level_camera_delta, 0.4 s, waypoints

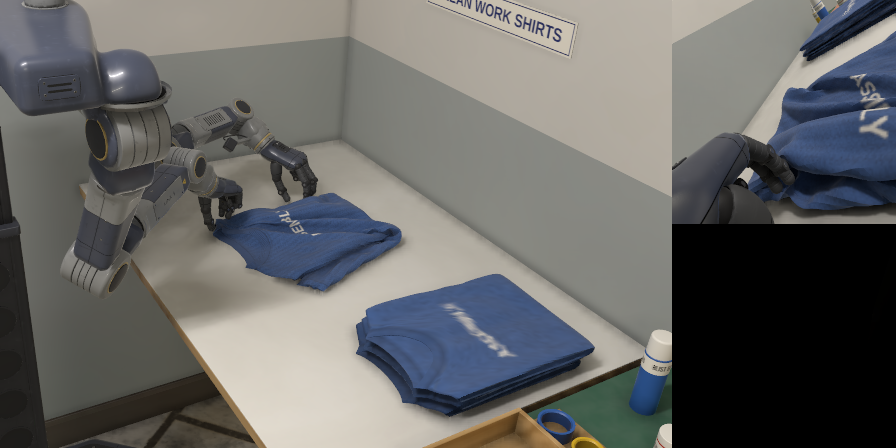R -204 858 1585, 6 99 13, 42 -14 89, 38, tips 15 20 124, 24 73 125, 6 73 125, -10 40 65, -22 40 58. L -36 861 1727, 29 95 -11, -88 31 36, 38, tips 15 -20 125, 23 -74 126, 6 -73 126, -10 -40 66, -22 -39 59. Base. Camera 1692, 3 47 88, 100 -7 0

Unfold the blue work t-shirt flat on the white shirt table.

R542427461503508498499t500500500i500500500m500501500r500500501l500500501 L478436517501478502500t500500500i500500500m500500500r500500499l500500500 B500500500
